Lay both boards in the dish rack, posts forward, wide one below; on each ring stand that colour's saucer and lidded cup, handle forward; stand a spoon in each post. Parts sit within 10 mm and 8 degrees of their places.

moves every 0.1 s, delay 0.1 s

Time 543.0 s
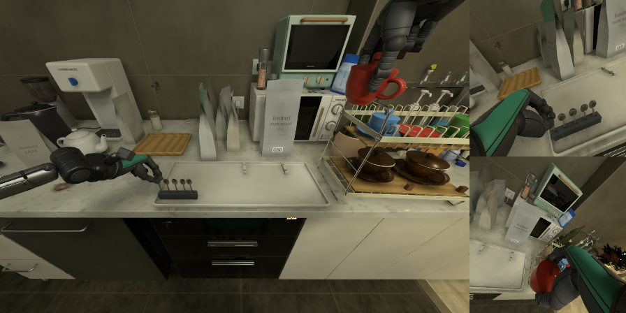C537 R558514325502600506539494592054t514510624i523579625m506579625r490543556l478542551e610513264 L434592346534593512504512401000t515458624i524447625m506444625r490459560l479460554e372543243 E500530

L499461500
L500453499r500499498l500499498
L501446497501500501500
L503442493503500503500
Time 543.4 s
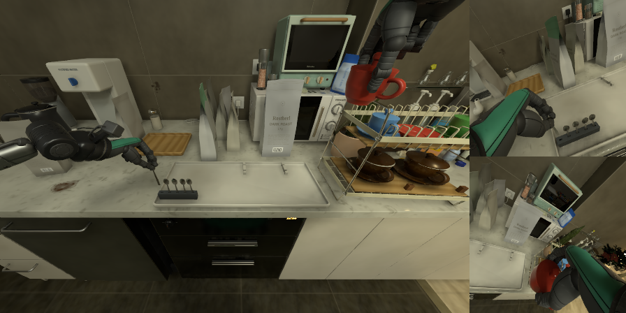C537 R558514325502600506539494592054t514510624i523579625m506579625r490543556l478542551e610513264 L434575345534593513504512401000t515458624i524447625m506444625r490459557l479459552e372541243 E500530

L506442489504499506500r499499499l500499499
L508443484505499508500
L510444481506499509500
L510445480507499509500
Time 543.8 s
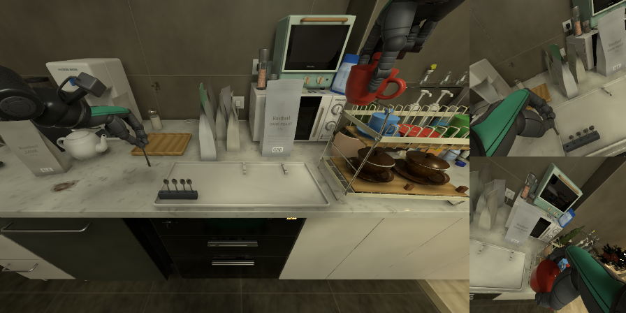C537 R558514325502600506539494592054t514510624i523579625m506579625r490543556l478542551e610513264 L436552340526595519504519402000t515458624i524447625m506444625r490458556l478458551e372538244 E500530

L510445481507499509500
Re500500500 L510445481507499510500e505485515
L510445481507499510500
L511445481507499509500
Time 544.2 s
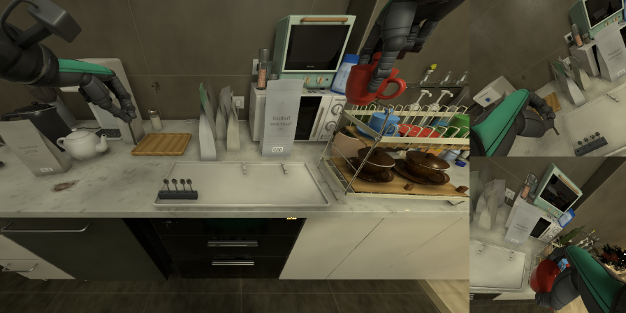C537 R558514325502600506539494592054t514510624i523579625m506579625r490543556l478542551e610513264 L439530333513595529502529404000t515458624i524447625m506444625r490458556l478458551e374534248 E500530

L510448481506499509500
L508457484505500507500
L505469489503500505500
L503484494502500503500
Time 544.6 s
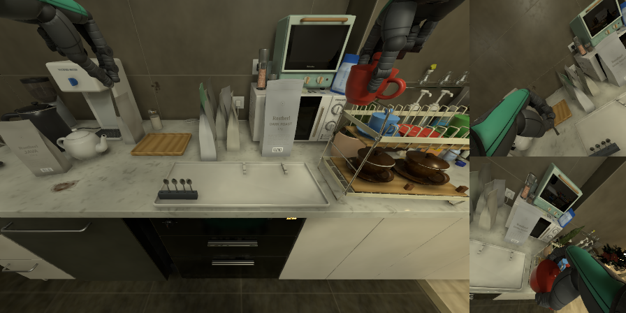C537 R558514325502600506539494592054t514510624i523579625m506579625r490543556l478542551e610513264 L442511326502593537500537407000t515458624i524447625m506444625r490458556l478458551e377526256 E500530

L501494498
hold
hold
hold
hold
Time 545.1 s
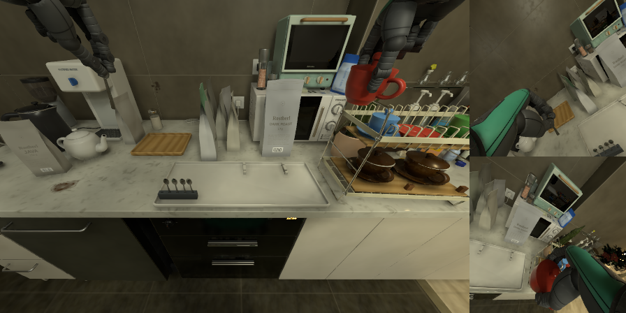C537 R558514325502600506539494592054t514510624i523579625m506579625r490543556l478542551e610513264 L443509325500593538499538407000t515458624i524447625m506444625r490458556l478458551e379524258 E500530

L500500500
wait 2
L500500500 B500499500
B500494500
B500488499
B499480499
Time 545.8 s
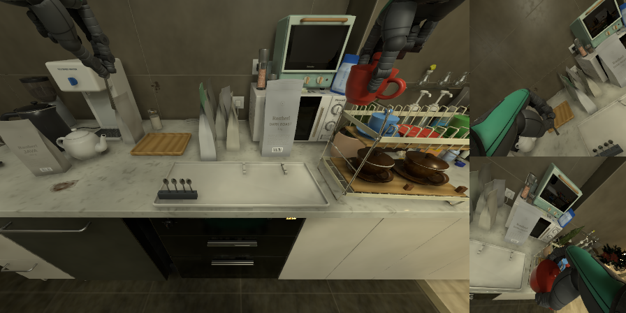C537 R558514325502600506539494592054t514510624i523579625m506579625r490543556l478542551e610513264 L443509325501593538499538407000t515458624i524447625m506444625r490458556l478458551e379525258 E500530

B499474498
B498467498
B499462497
B498456497
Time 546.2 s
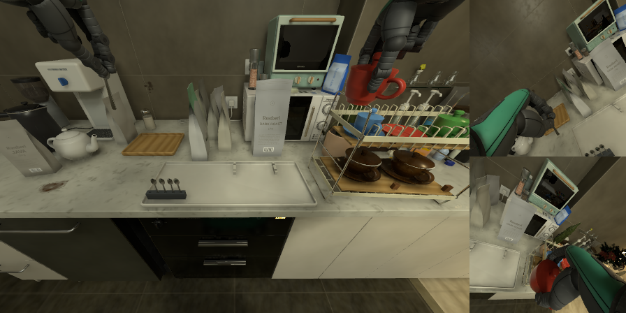C537 R558514325502600506539494592054t514510624i523579625m506579625r490543556l478542551e608513264 L443509325501593538499538407000t515458624i524447625m506444625r490458556l478458551e377525258 E500530

B498451497
B498447497
B498443497
B498440496
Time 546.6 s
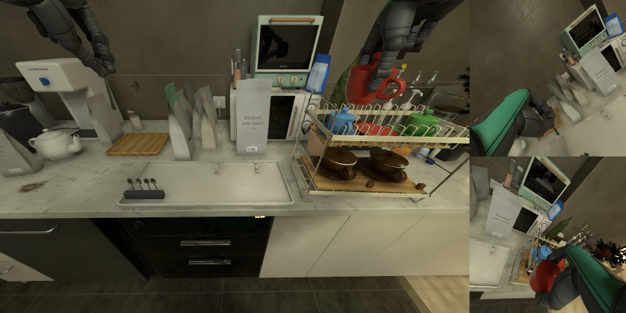C537 R558514325502600506539494592054t514510624i523579625m506579625r490543556l478542551e607513264 L443509325501593538499538407000t515458624i524447625m506444625r490458556l478458551e376525257 E500530

B497437496
B497435495
B497434496
B498434496
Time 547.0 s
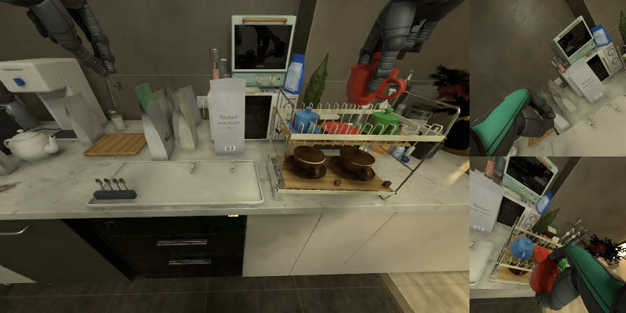C537 R558514325502600506539494592054t514510624i523579625m506579625r490543556l478542551e607513264 L443509325501593538499538407000t515458624i524447625m506444625r490458556l478458551e376525257 E500530

B498434496
B498435496
B497437496
B497440496
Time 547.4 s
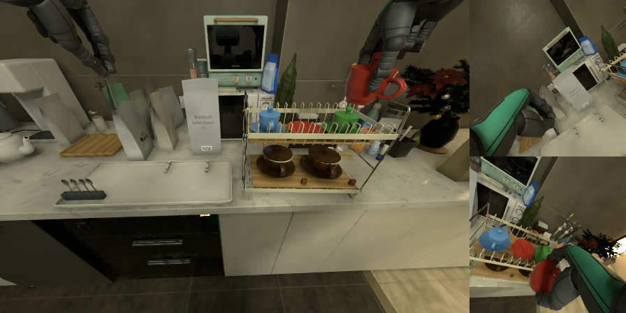C537 R558514325502600506539494592054t514510624i523579625m506579625r490543556l478542551e606513264 L443509325500593538499538407000t515458624i524447625m506444625r490458556l478458551e375525257 E500530

B498443496
B498447497
B498451497
B498456497
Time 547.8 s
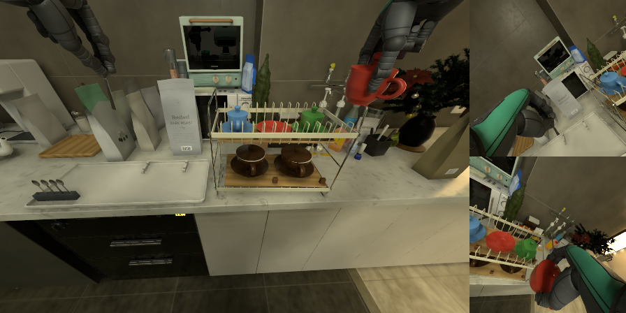C537 R558514325502600506539494592054t514510624i523579625m506579625r490543556l478542551e607513264 L443509325500593538499538407000t515458624i524447625m506444625r490458556l478458551e376525258 E500530

L498500499 B499462497
Lt501485494i498509496r500499500 B499468498
B499474498
B499480499
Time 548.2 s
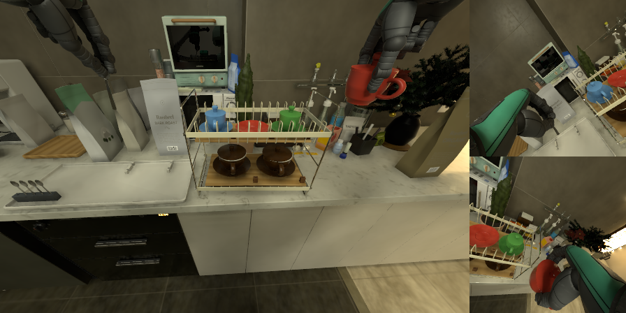C537 R558514325502600506539494592054t514510624i523579625m506579625r490543556l478542551e608513264 L443509325500593538499538407000t514458624i524448625m506444625r490458556l478458551e377525258 E500530

B500487499
hold
hold
hold
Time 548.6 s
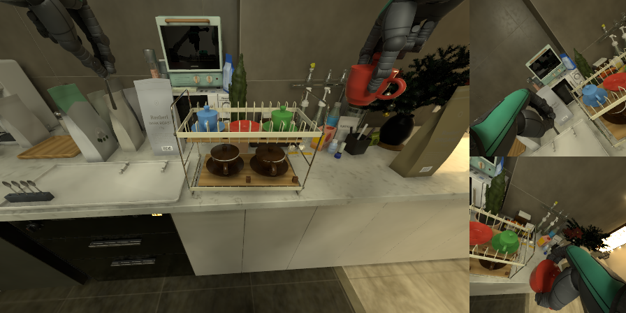C537 R558514325502600506539494592054t514510624i523579625m506579625r490543556l478542551e609513264 L443509325500593538499538407000t514458624i524448625m506444625r490457556l478458551e378525258 E500530

hold
hold
hold
hold
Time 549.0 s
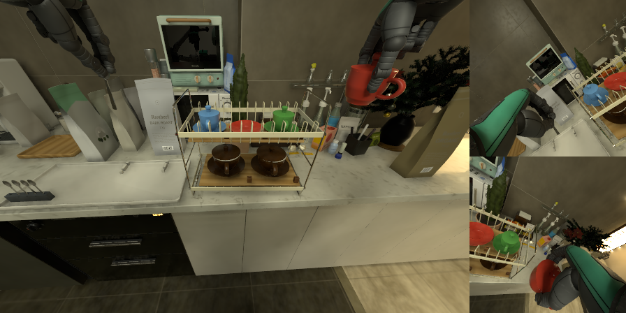C537 R558514325502600506539494592054t514510624i523579625m506579625r490543556l478542551e610513264 L443509325501593538499538407000t514458624i524448625m506444625r490457556l478458551e379525258 E500530

hold
hold
R486500508499503500500e490489506
R473502517499507500500e478477512
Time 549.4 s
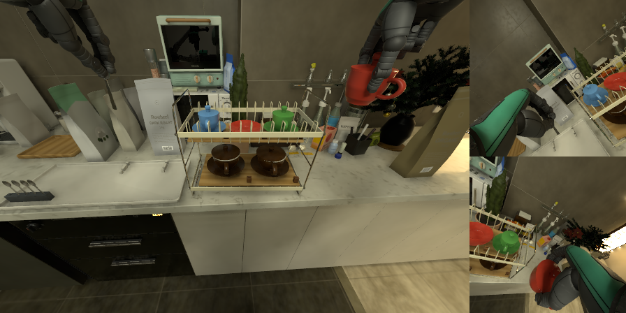C537 R556514326502600505541494591054t514510624i523579625m506579625r490543556l478542551e609512264 L443509325500593538499538407000t514458624i524448625m506444625r490457556l478458551e379525258 E500530

R459502525499510499500e465467517
R453503528498511499500e456463517
R450503530498511499500e448462516
R450503530499512499500e442464513
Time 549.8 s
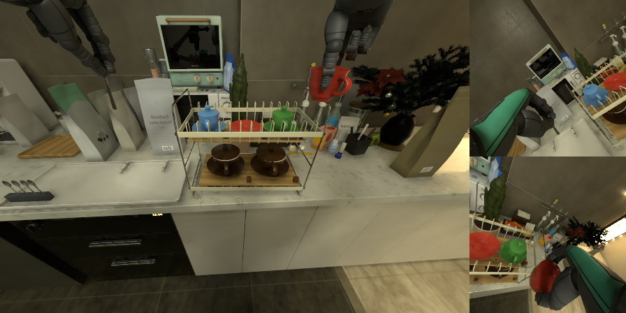C537 R539516337504600502553497585054t514510624i523579625m506579625r490543556l478542551e592498271 L443509325500593538499538407000t514458624i524448625m506444625r490457556l478458551e379525257 E500530

R451503530499512500500m500488498e437473514
R452503530499512500500e435489520
R454505533499511500500
R458508537499510500500
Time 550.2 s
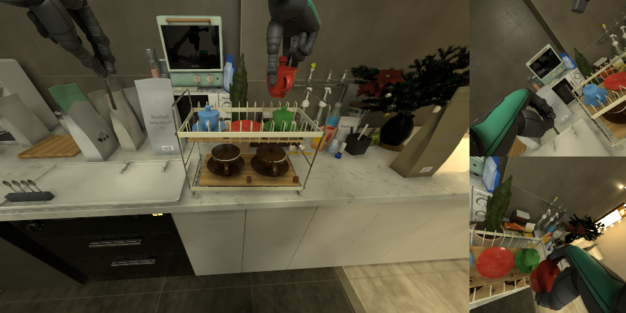C537 R522517347505600499565498576054t514510624i523579625m506579626r490543556l478542551e573491277 L443509325500593538499538407000t514458624i524448625m506444625r490457556l478458551e379525258 E500530

R475515542499507500500
R492520544500504500500
R505519539
R508515529
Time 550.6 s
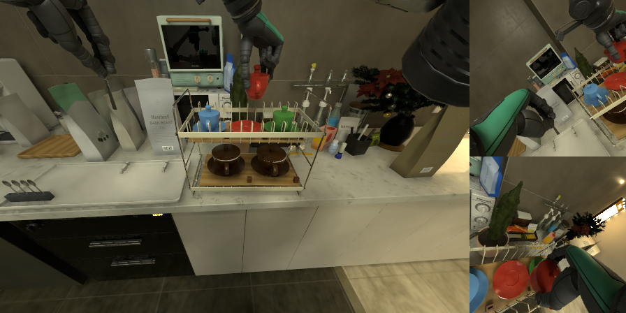C537 R514523364505600497572499570054t514510624i523579625m506579626r490543556l478542551e550497285 L443509325501593538499538407000t514458624i524448625m506444625r490457556l478458551e379525257 E500530

R506508515
R502502505
hold
hold
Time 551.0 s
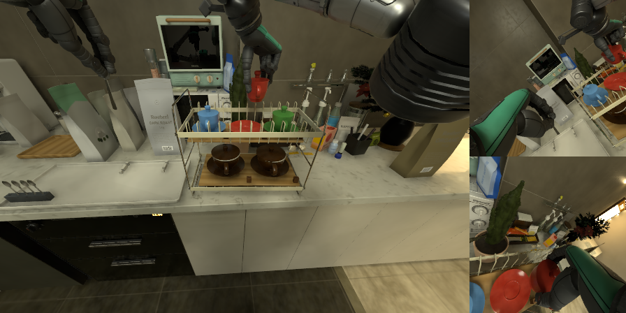C537 R515527369505600497572498570054t514510624i523579625m506579626r490543556l478542551e545502287 L443509325500593538499538407000t514458624i524448625m506444625r490457556l478458551e379525257 E500530

hold
hold
R496512500
R490525499
R485537499501500499500e503509506
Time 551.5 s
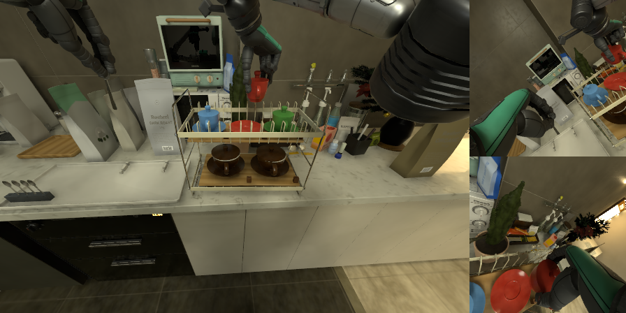C537 R515528370505600498572498570054t514510624i523579625m506579626r490543556l478542551e546502287 L443509325501593538499538407000t514458624i524448625m506444625r490457556l478458551e379525257 E500530

R485539500501500499500e501509505
R489535500
R495526499
R500520499
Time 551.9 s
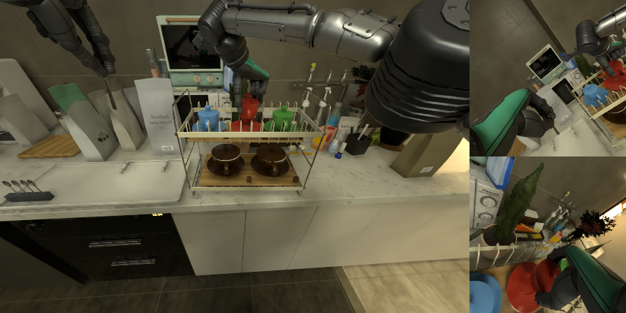C537 R509544369506600499571497570054t514510624i523579625m506579626r490543556l478542551e547507290 L443509325501593538499538407000t514458624i524448625m506444625r490457556l478458551e379525257 E500530

R500516499 Lt503484494m500509496
R500509500
R500503500
hold
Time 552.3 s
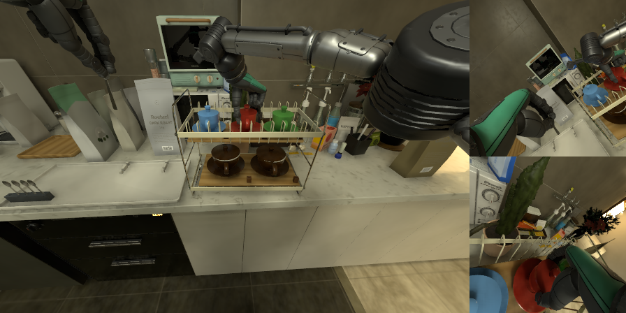C537 R509550369506600499571497570054t514510624i523579625m506579626r490543556l478542551e548508291 L443509325501593538499538407000t515458624i524448625m507444625r490457556l478458551e379525257 E500530

hold
hold
R500500500
R500501500
R500503500
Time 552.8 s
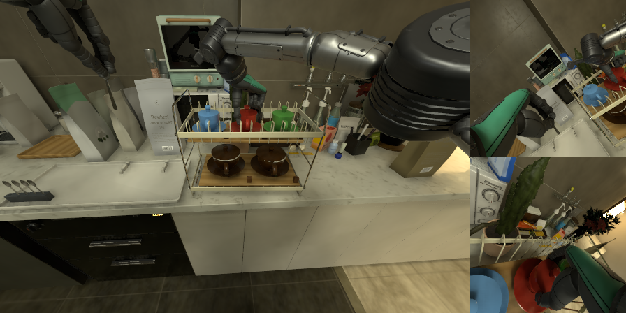C537 R509550369505600499571497570054t514510624i523579625m506579626r490543556l478542551e549509291 L443509325501593538499538407000t515458624i524448625m507444625r490457556l478458551e379525257 E500530

R500503500
R500499499
hold
R500499500
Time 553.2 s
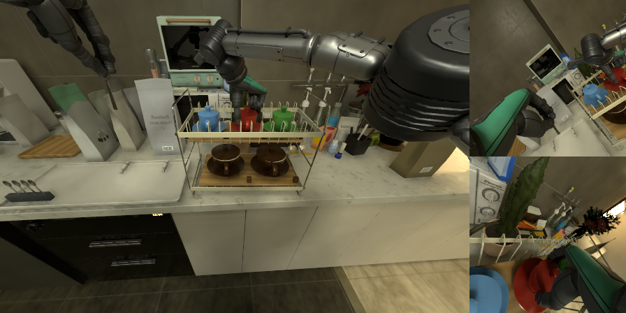C537 R509550369505600498571497570054t514510624i523579625m506579626r490543556l478542551e549509291 L443509325501593538499538407000t515458624i524448625m507444625r490457556l478458551e379525258 E500530

hold
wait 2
Rt501513499i499494500m500493499
Rt500501500i500499500m500499500
Rt500499500i500501500m500501500
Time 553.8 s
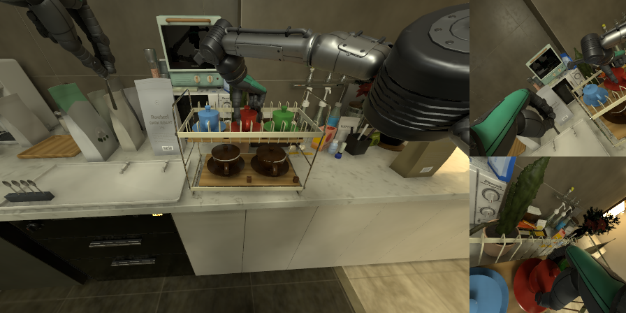C537 R509550369506600499571497570054t514510624i523579626m506579626r490543556l478542551e549509291 L443509325501593538499538407000t515458624i524448625m507444625r490457556l478458551e379525257 E500530

Rt500499500i500501500m500501500
Rt500499500i500502500m500502500
Rt500498500i500503500m500502500
Rt500493500i500508500m500510499r500498502l500499501
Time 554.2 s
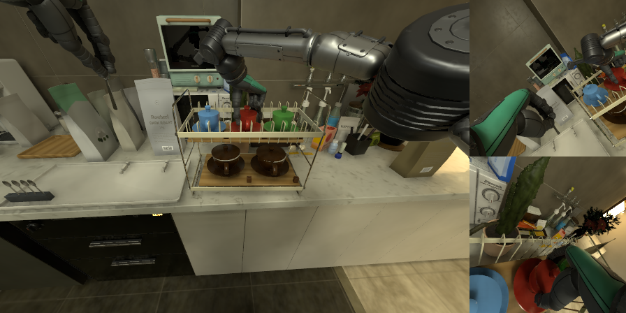C537 R509550369506600499571497570058t514508624i524581626m506581626r490543556l478542551e549509291 L443509325501593538499538407000t515458624i524448625m507444625r490457556l478458551e379525258 E500530

Rt501492500i500510500m500511499r500498506l501498505
Rt501495500r500500505l500499503
Rt501499500m500503500r500500503l501498503 Li498507497m499510495
Rr500500502l501498503
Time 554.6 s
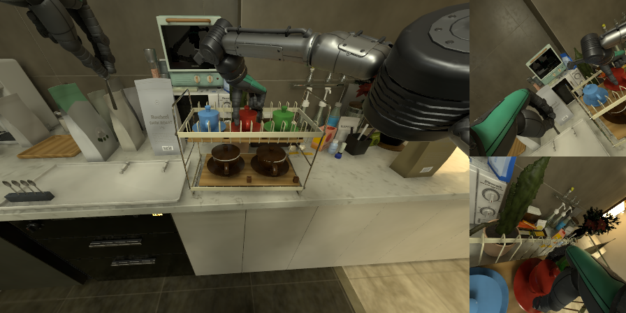C537 R509550369506600499571497570076t515501624i524591626m506592625r490541561l478540555e549509291 L443509325501593538499538407000t515458624i524448625m507444625r490457556l478458551e379525258 E500530

hold
Rr500500502l500500502
Rr500500502
Rl500500501
R500499500r500500502l500500501
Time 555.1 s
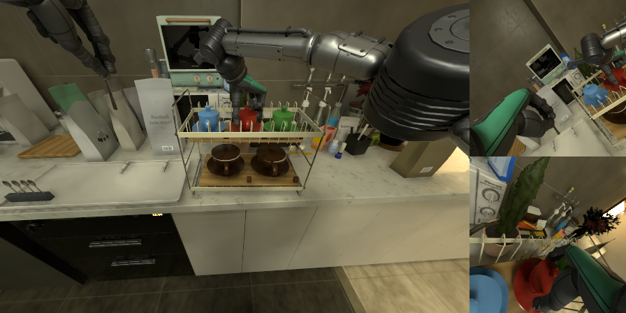C537 R509550369506600499571497570076t515501624i524592626m506593625r490541564l479539558e549509291 L443509325501593538499538407000t515458624i524447625m507444625r490457556l478458551e379525258 E500530

R500489500
R500478499l500501501
R500468499
R500465499
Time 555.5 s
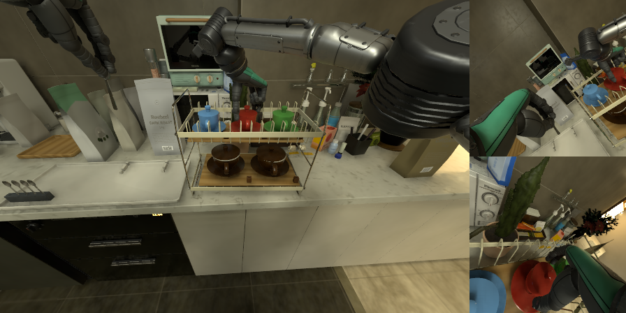C537 R509545369506600498571497570076t515501624i524592626m506593625r490541566l478539559e548508290 L443509325501593538499538407000t515458624i524447625m507444625r490457556l478458551e379525257 E500530

R500461497e487494496
R500460494r500499500e488496496
R500466493
R500474494
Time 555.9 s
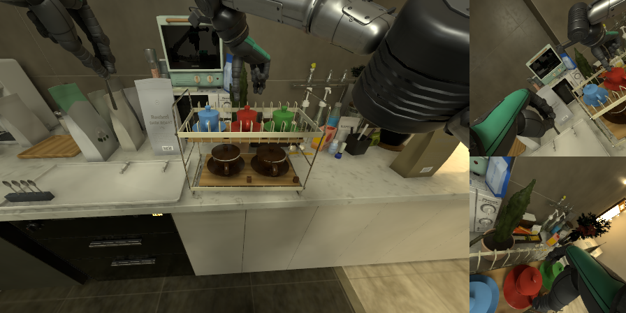C537 R509528368505600498571497570076t515501624i524592626m506593625r490540566l478539560e542504288 L443509325501593538499538407000t515458624i524447625m507444625r490457556l478458551e379525258 E500530

R500485496
hold
R500499500
hold
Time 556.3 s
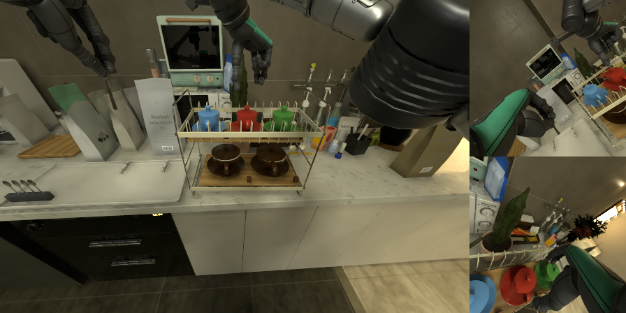C537 R509524367506600499571497570076t515501624i524592626m506593625r490540566l478539560e540503287 L443509325501593538499538407000t515458624i524447625m507444625r490457556l478458551e379525258 E500530

hold
hold
R513498491501497500500
R528497482501493500500
R544495474502490500500
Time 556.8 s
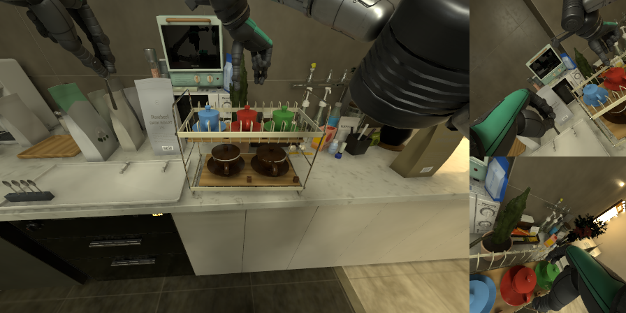C537 R510524366506600499570497571076t515501624i524592626m506593625r490540566l478539560e544502287 L443509325501593538499538407000t515458624i524447625m507444625r490457556l478458551e379525257 E500530

R549494469502489500500
R551494466502488500500e576496479
R550494466502487500500
R550494467501487500500
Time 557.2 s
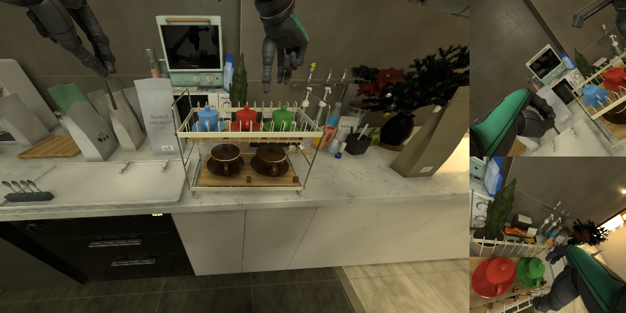C537 R528522355506600504559494580076t515501624i524592626m506593625r490540566l478539560e575500283 L443509325501593538499538407000t515458624i524447625m507444625r490457556l478458551e378525257 E500530

R550494467501488500500
R550494468501488500500
R550494467502487500500e551519461
R550494467502487500500e546520458
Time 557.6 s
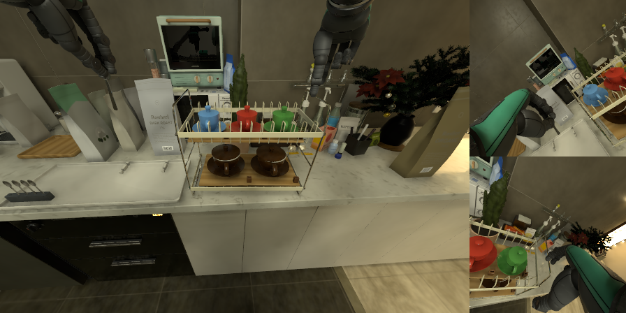C537 R547520342505600508545491589076t515501624i524592626m506593625r490540566l478539560e600505270 L443509325501593538499538407000t515458624i524447625m507444625r490457556l478458551e379525257 E500530

R550494467502488499500e541524457
R550494468502488499500e536527456
R550495468502488500500
R549494468502487500500
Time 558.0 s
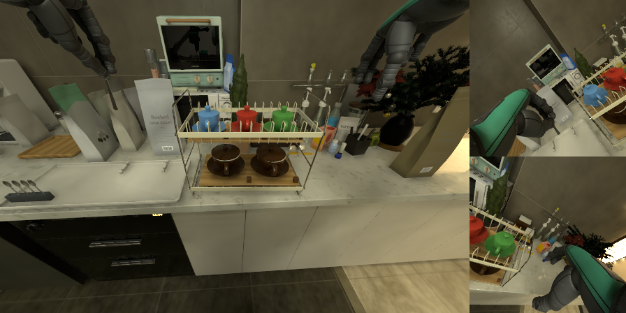C537 R567517329504599512528487595076t515501624i524592626m506593625r490540566l478539560e617514253 L443509325501593538499538407000t515458624i524447625m507444625r490457556l478458551e379525258 E500530

R549494468501488500500
R549494469502488500500
R546494470502488500500
R538496475502490499500
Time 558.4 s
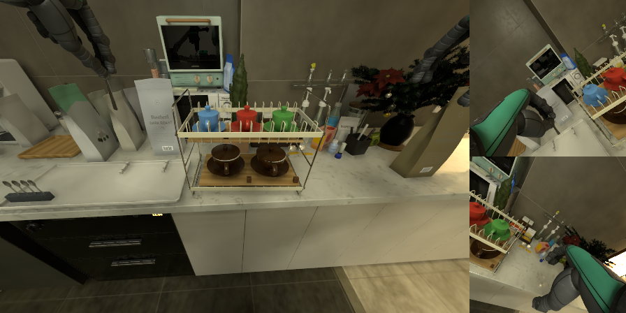C537 R587515316501599515512484598076t515501624i524592626m506593625r490540566l478539560e625527236 L443509325501593538499538407000t515458624i524447625m507444625r490457556l478458551e379525258 E500530

R528497482501493499500
R515498491
hold
Lt503485494m498511494
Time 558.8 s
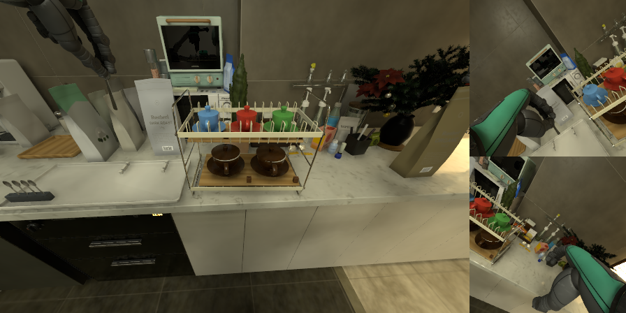C537 R599514308500598518501482598076t515501624i524592626m506593625r490540566l478539560e627534227 L443509325501593538499538407000t515458624i524447625m507444625r490457556l478458551e379525258 E500530

hold
hold
L515500503500501498500m500508496
L530500507500501495500
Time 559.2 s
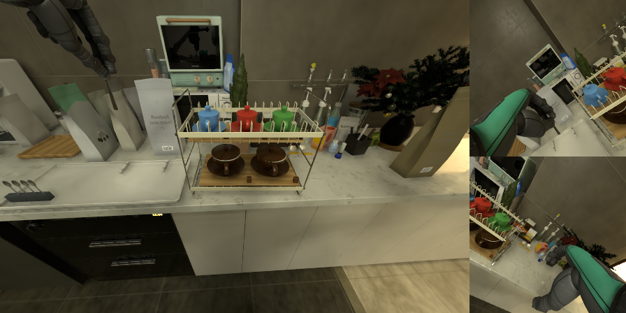C537 R599514308501598517501483598076t515501624i524592626m506593625r490540566l478539560e627533227 L443509325501593538499538407000t516458624i524447625m505446624r490457556l478458551e379525258 E500530

L544500511499502492500
L550500513500502491500
L553500514500502491500
L553501513500502491500e528490529
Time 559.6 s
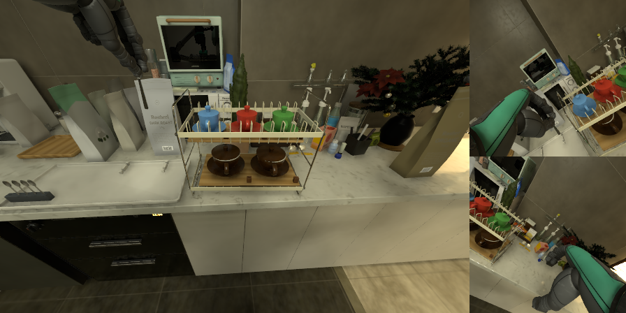C537 R599514308501598517502483598076t515501624i524592626m506593625r490540566l478539560e627533227 L458509329510592537500537407000t516458624i524447625m505446624r490457556l478458551e386522268 E500530

L553501513500503490500e527491525
L553500512500503490500
L553500513500503490500t501485494
L553500513500502490500
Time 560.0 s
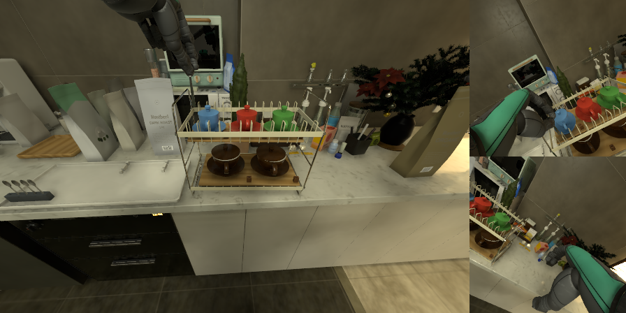C537 R599513308501599517502483598076t515501624i524592626m506593625r490540566l478539560e627533228 L480509334523591536502536407000t516458624i524447625m505446624r490457556l478458551e397518279 E500530

L554501513500502490500
L553501513500502490500
L553501513500503491500e535498517
L553501513500503491500e535497514
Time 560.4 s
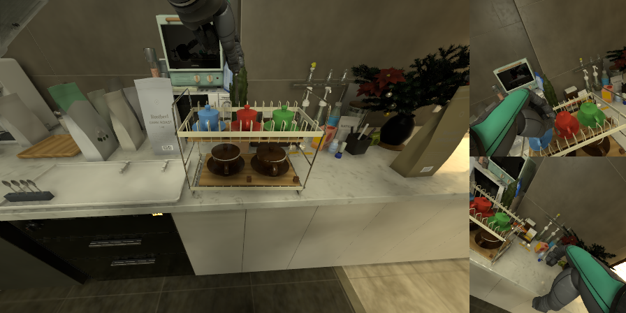C537 R599513308501598517502483598076t515501624i524592626m506593625r490540566l478539560e627533228 L502509339536587534504535406000t515458624i524447625m505446624r490457556l478458551e412518288 E500530

L553500513500502490500
L553501513500502490500
L553502513500502490500
L551506514500502490500
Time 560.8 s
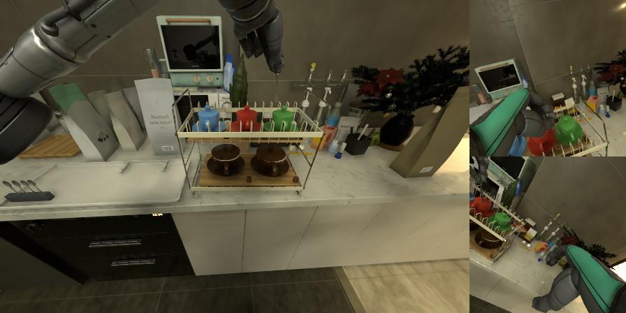C537 R599514308501598517502483598076t515501624i524592626m506593625r490540566l478539560e627533228 L524510345547582532505533406000t515458624i524447625m505446624r490457556l478458551e427518294 E500530

L541519513500502492500t500485494i497509497m501507497e527512507
L528531512501502495500e513515505
L513534509501501497500
L503528506
